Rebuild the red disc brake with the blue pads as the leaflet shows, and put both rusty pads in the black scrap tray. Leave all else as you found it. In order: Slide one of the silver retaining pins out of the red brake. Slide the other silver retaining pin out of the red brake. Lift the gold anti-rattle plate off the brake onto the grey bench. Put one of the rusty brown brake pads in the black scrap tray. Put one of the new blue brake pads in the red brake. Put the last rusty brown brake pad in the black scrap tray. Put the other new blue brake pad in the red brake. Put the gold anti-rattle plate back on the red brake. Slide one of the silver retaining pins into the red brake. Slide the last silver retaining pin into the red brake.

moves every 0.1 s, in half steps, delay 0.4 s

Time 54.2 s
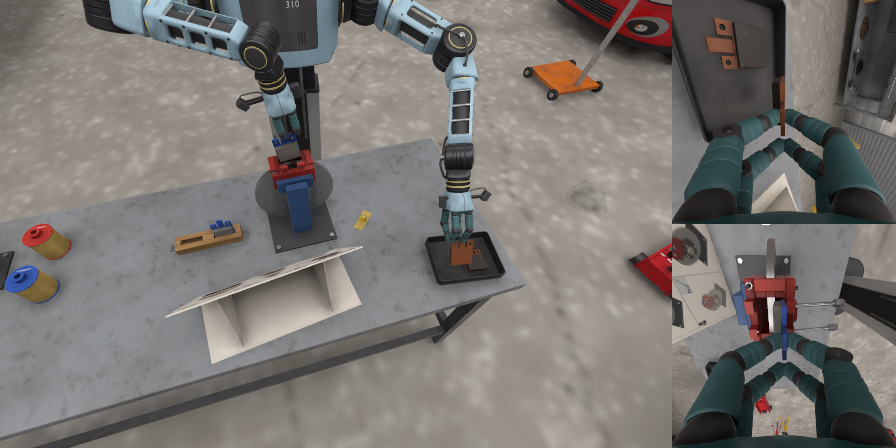C557 R470635410514599508472496596000t519494630i519508631m481504630r481496630e389571427 L582689364507577436509436424000t519505630i519491630m481496629r481505629e578614469

R496506505499500504500
R502508504498500506500
R503510505496500507500
R505510504498500509500
R505510504498500509500
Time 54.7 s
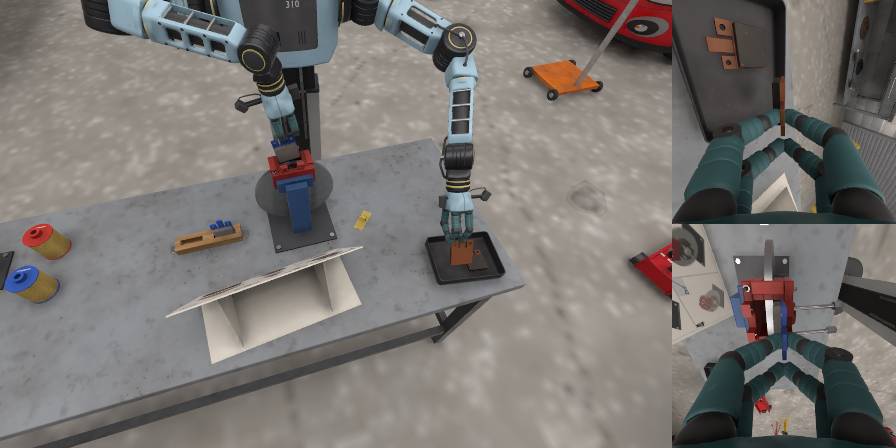C557 R469636410513599508472496596000t519494630i519508631m481504630r481496630e388571427 L582688364507577436509436424000t519505630i519491630m481496629r481505629e578614469

R505510504499500507500
R503510505498500506500
R503510505498500506500t500527482i500457459
R503510505498500506500
R503508503498500506500
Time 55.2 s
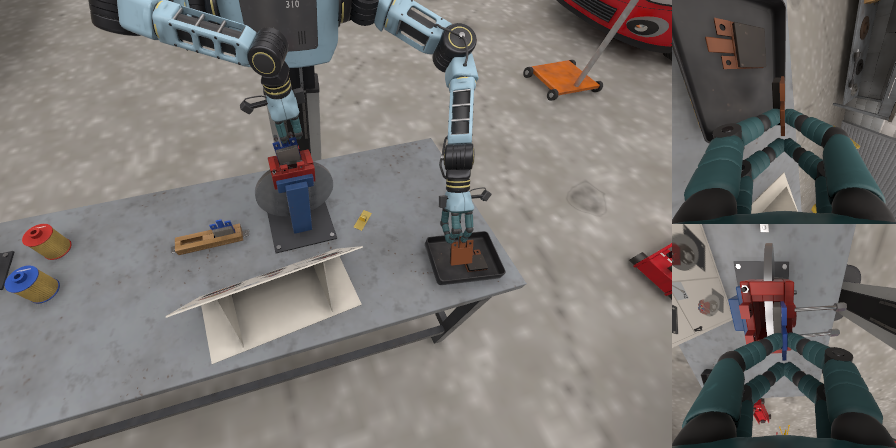C557 R470639410508599507472495596000t519494630i519508631m481504630r481496630e392571426 L582689364507577436509436424000t519505630i519491630m481496629r481505629e578614469

R505510504496500507500
R503510503498500506500
R500510503
R499510504 Li500542461
R497512503499500502500
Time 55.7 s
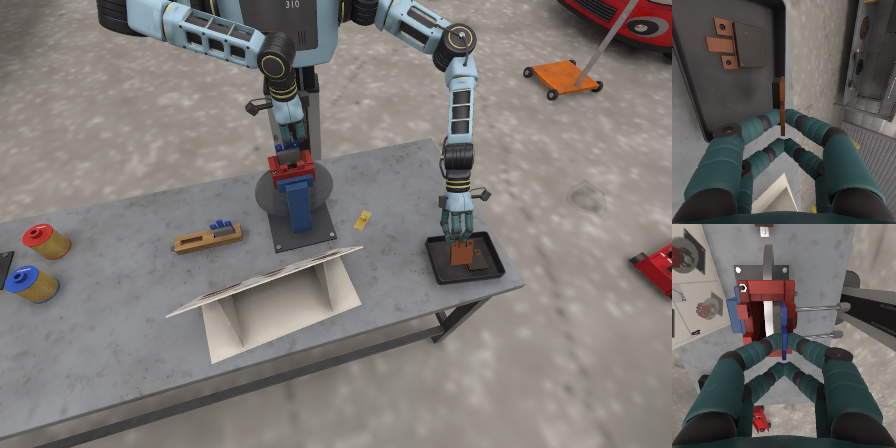C557 R471641411504600506473495596000t519494630i519508631m481504630r481496630e396571425 L582689364507577436509436424000t519505630i519491630m481496629r481505629e578614469

R497512503
R497512503
R497512503
R497512503
R497510503
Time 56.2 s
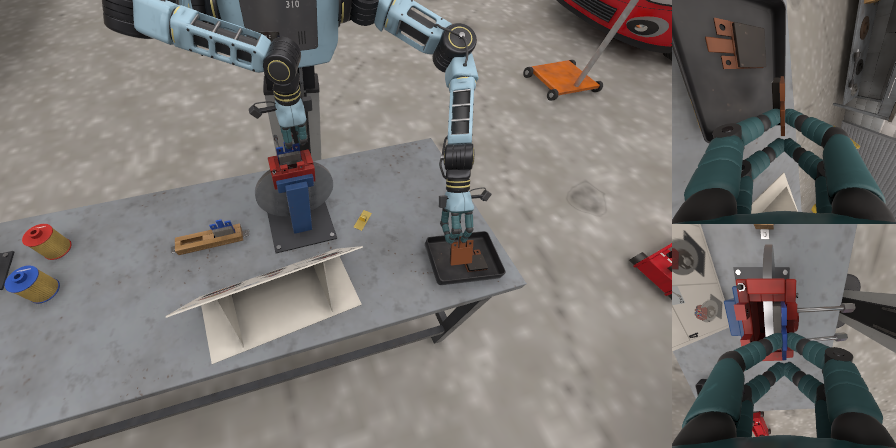C557 R472645411500600505473496596000t519494630i519508631m481504630r481496630e398572425 L582688364507577436509436424000t519505630i519492630m481496629r481505629e578614469

R497510503
R497510503
R497512503
R497510503
hold
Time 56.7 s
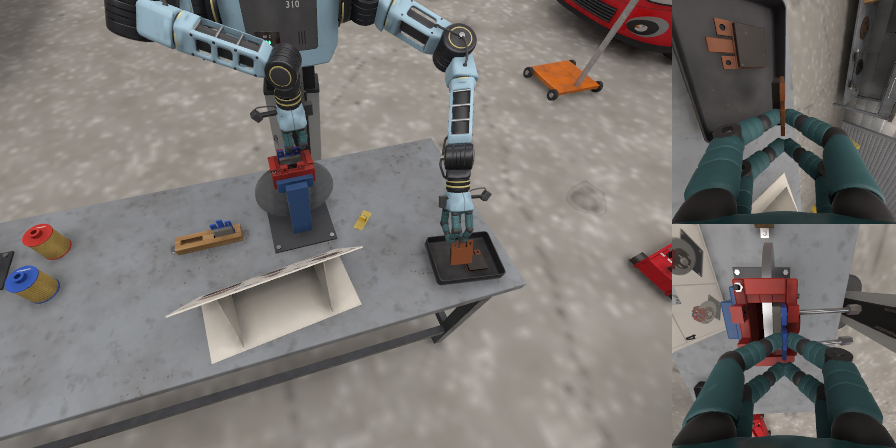C557 R472647411500600504473496596000t519494630i519508631m481504630r481496630e399573425 L582689364507577436509436424000t519505630i519492630m481496629r481505629e578614469

hold
Rt500526483i500458461m500462466r500538466 L497500503
Rt500513493i500476485m500479487r500521487 L497520500
Rt500499500i500501500m500501500r500499500 L497544497
Rt500498500i500503500m500502500r500498500 L495560496
Rt500496500i500504500m500504500r500496500 L496562499
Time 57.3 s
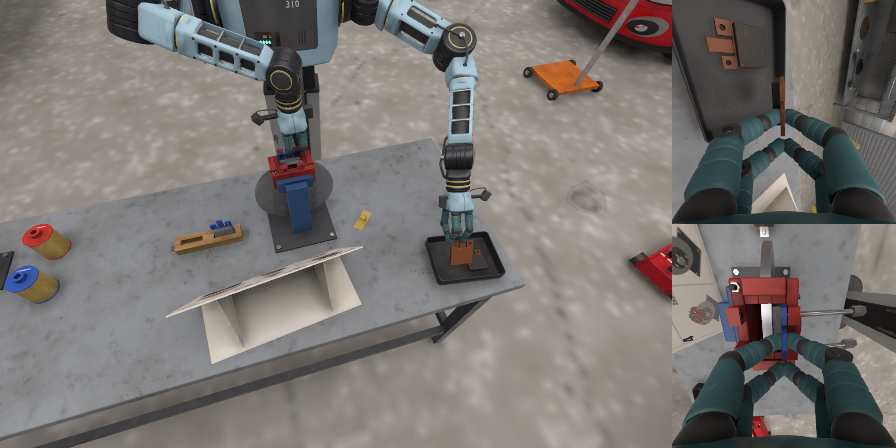C557 R472649411500600504473496596000t519494630i519508630m481504630r481496630e399574424 L582688364507577436509436424000t519505630i519492630m481496629r481505629e578614469

Rt500494500i500506500m500506500r500494500 L495552509
Rt500493500i500506500m500507500r500493500 L494540519
Rt500496501i500503500m500506501r500494501 L494530524
R497496503 L493524526t500479487i500535473m500532475r500468476
R497478500 L496518520t500492497i500514494m500512494r500488494
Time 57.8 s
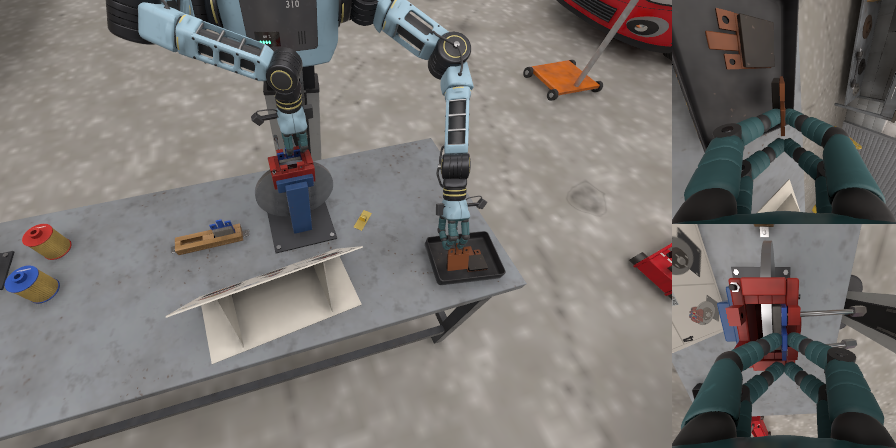C557 R472650411500600504473496596004t519491630i519511631m481508630r481492630e399574424 L582698363507577436509436424000t519505630i519492630m481496629r481505629e575618465

R494458498t500498500i500502500m500503500r500497500e493480508 Lt500501500i500499500m500499500r500501500
R474442487e472472513 Lt500503500i500497500m500497500r500503500
R445440478m500502500r500498500 Lt500505500i500496499m500495500r500505500
R414460467 Lt500511500i500493499m500491500r500508500
R394486460 Lt500509501i500492500r500508501
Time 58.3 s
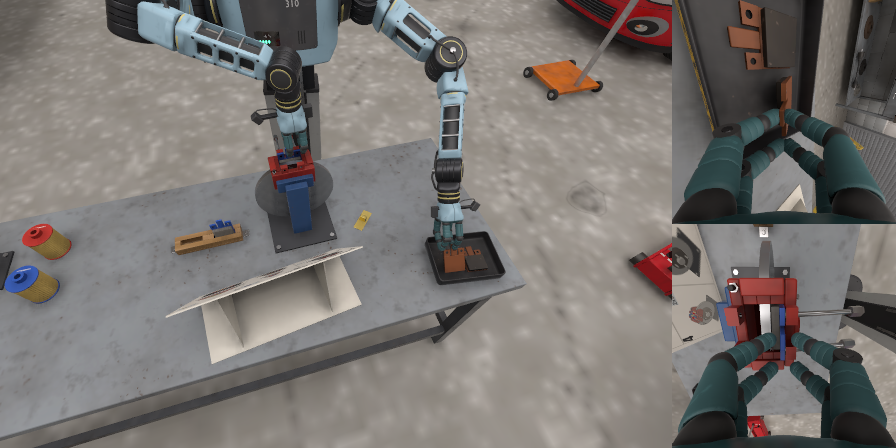C557 R472649411500600504473496596015t519485631i519515631m481515631r481485631e399574424 L581704367508576436509435424000t519506630i519491630m481495630r481505630e574621467

R385516455497500500500 Li500492500m500493501
R387536453 L496496505
R392554456 L497484513i500497500r500502501
R400566460 L496470526
R408580465 L494456537i500501500r500501500
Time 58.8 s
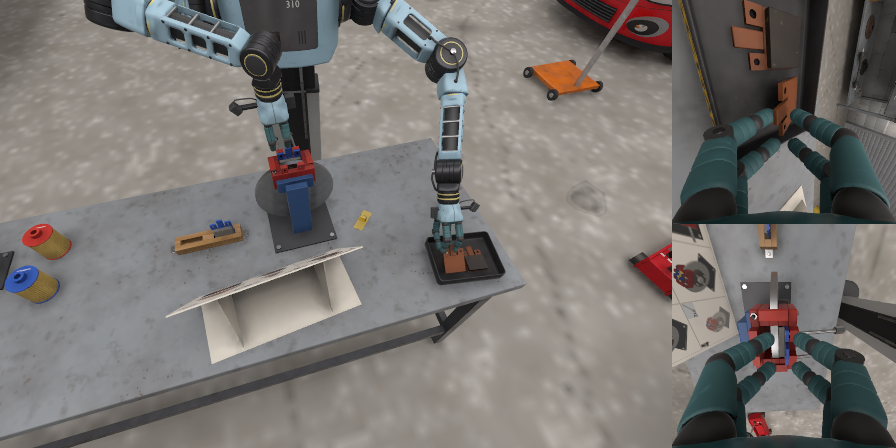C557 R463639407501600504473496596018t519483631i519517631m481517631r481483631e388570427 L581705367508577436509436424014t519514630i519483631m481488630r481512630e574621467

R414588467496500502500e462536507 L494450543i500502500
R422598471 L494456540i500506500
R427604471 L494464532i500506500
R435608474 L496478520
R439610476497502500500
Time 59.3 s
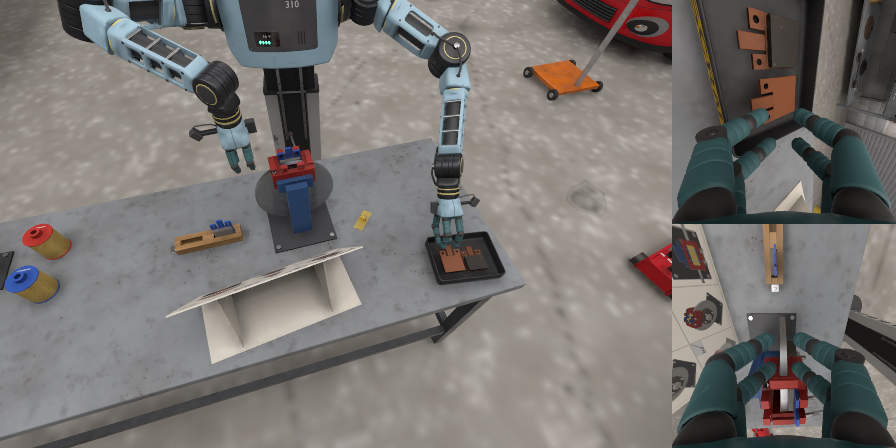C557 R438651396501600503473497596019t519483631i519517631m481517631r481483631e372577430 L581701370508576436509436424025t519517631i519476631m481483631r481517631e578619471

R446606479 L496496505
R455596482
R465576488496500502500e497546497 L497498503
R477554493e494542500
R487530497e497528500
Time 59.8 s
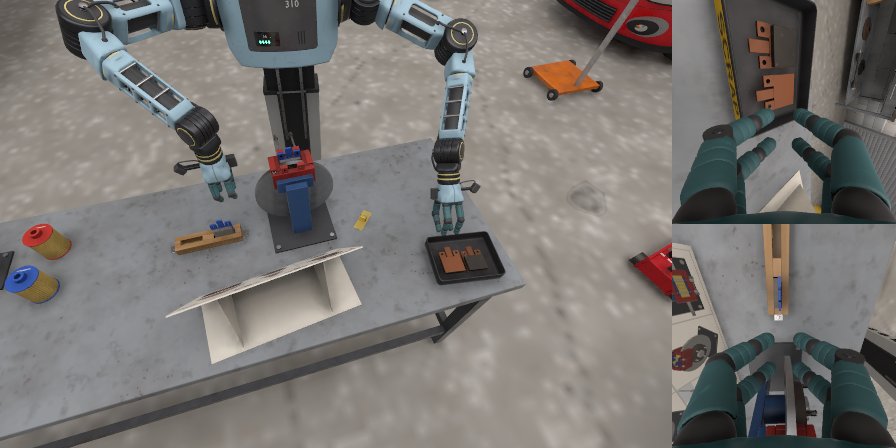C557 R423673390501600502473498596019t519483631i519517631m481517631r481483631e367586431 L580695376508576436509436424019t519517631i519482631m481483631r481517631e582615477

Re500510500
hold
hold
hold
hold
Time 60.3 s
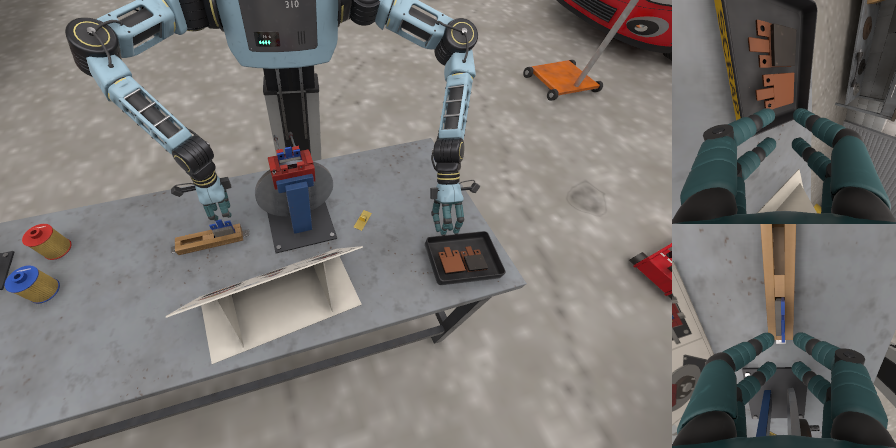C557 R416688387500600501473499596019t519483631i519517631m481517631r481483631e366595430 L580695376508577436509436424018t519517631i519483631m481483631r481517631e582614478

hold
L496498502
hold
L496498502
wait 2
R499514502 L481500510505504504500t500502500i500498500m500498500r500502500
R500528503498500499500 L463500518510510506500
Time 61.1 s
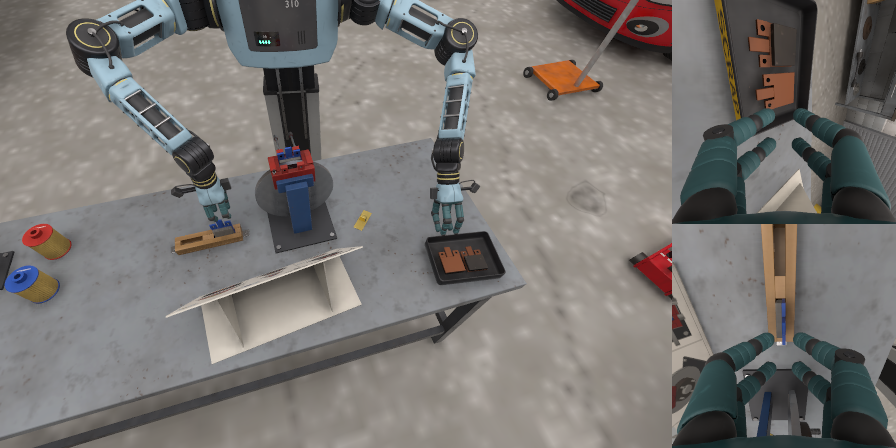C557 R416688386500600500473500596019t519483631i519517631m481517631r481483631e366595430 L580695376508577436509436424018t519517631i519483631m481483631r481517631e582614478

R500540503 L439502527519520509500m500498500
R499542502 L421502535525526511500
R499538502 L410500538528530514500
R499532502t500505500i500495500m500496500r500504500 L405500541531532514500e498488487
L404498543532534512500e494490479
Rt500505500m500495500r500505500 L402498542533534511500
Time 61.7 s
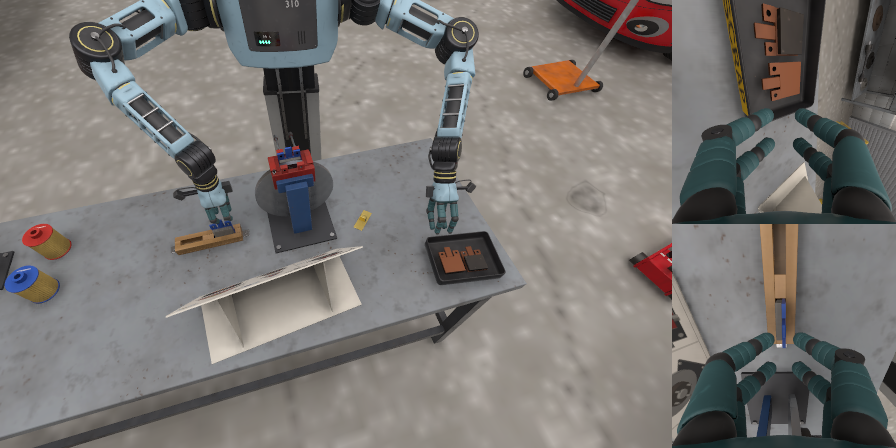C557 R416692386500600500473500596019t519483631i519517631m481517631r481483631e367597430 L575695378502580440507440420022t519519631i519481631m481482631r481519631e582614478

Rt500505500i500495500m500495500r500505500 L402500542533534511500
R497500503t500505500i500495500m500495500r500505500 L402504542535534509500
Rt500505500m500495500r500505500 L403506540533534508500
Rt500505500i500495500m500495500r500505500 L402508539534534506500
Rt500500499i500501500m500495500r500505500 L403514537534534503500
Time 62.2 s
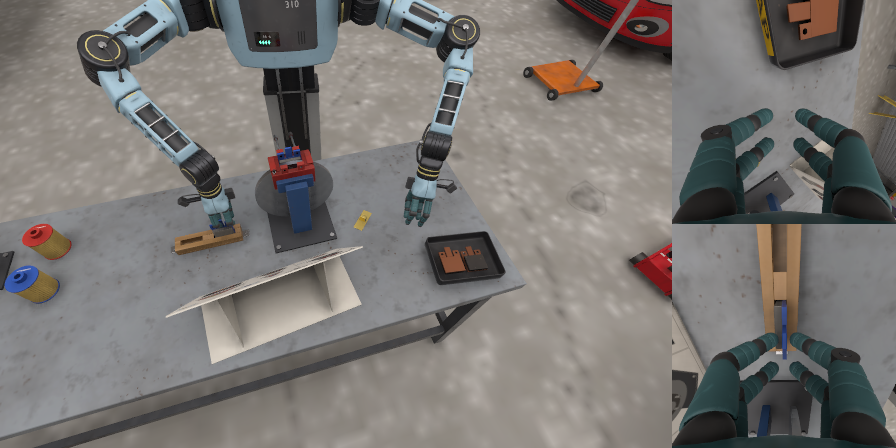C557 R417698386500600500473500596010t519487631i519513631m481513631r481487631e368601429 L555696387484590460492458409022t519519631i519481631m481481631r481519631e582612475

Rt500507497i500490495m500492496r500508496 L406520537534532503500
Rt500519489i500472482m500475483r500525483 L413524535533530502500
Rt500528481i500459468m500462468r500538468 L421524532528528501500
Rt500530479i500457463m500461464r500539464 L438522525523522499500
R500494503t500529479 L456516520517516499500
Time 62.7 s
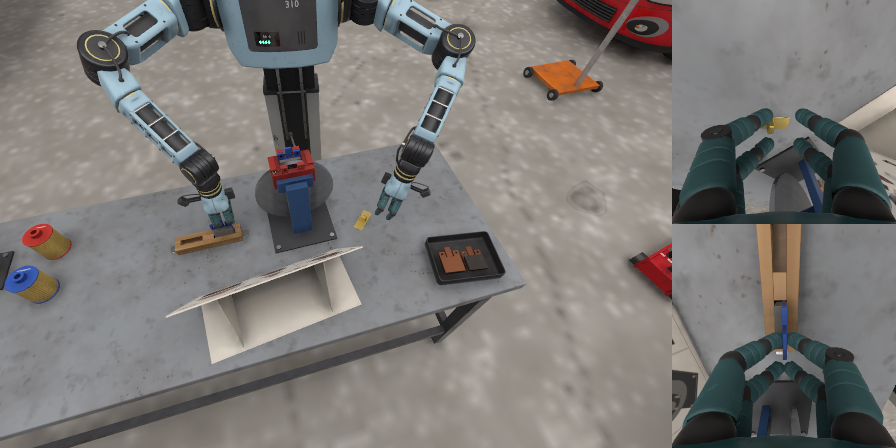C557 R416698386500600500473500596002t519492632i519510632m481507631r481493631e368600429 L534698395473596488471480406022t519519631i519481631m481481631r481519631e577614467

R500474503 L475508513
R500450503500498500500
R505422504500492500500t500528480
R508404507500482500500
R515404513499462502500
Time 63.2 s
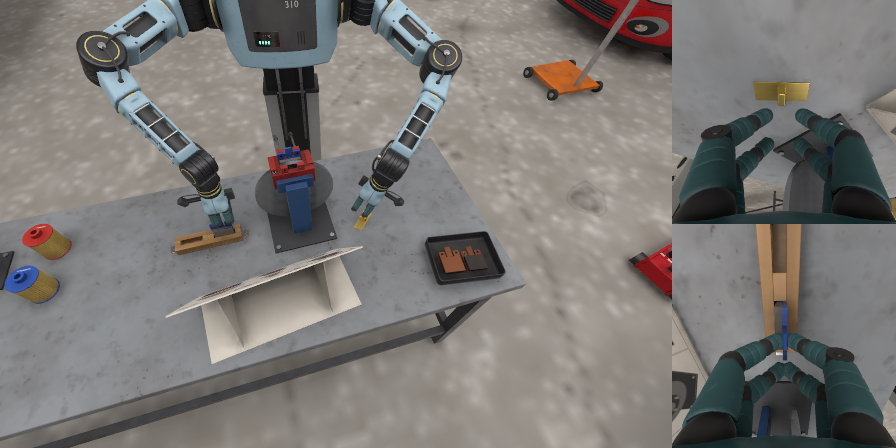C557 R416699386500600500473500596000t519494630i519508630m481505630r481495630e368601429 L519703402473595513454498411022t519519631i519481631m481481631r481519631e568619457

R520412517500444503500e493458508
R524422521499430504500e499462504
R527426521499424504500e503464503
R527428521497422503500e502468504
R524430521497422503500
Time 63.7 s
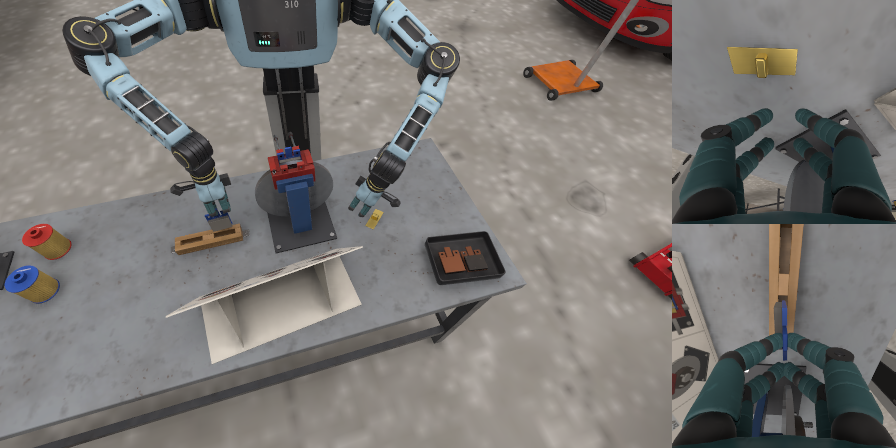C557 R417684387500600499464501593000t519494630i519508630m481505630r481495630e364594431 L518703403473595515452500412022t519519631i519481631m481481631r481519631e567619456

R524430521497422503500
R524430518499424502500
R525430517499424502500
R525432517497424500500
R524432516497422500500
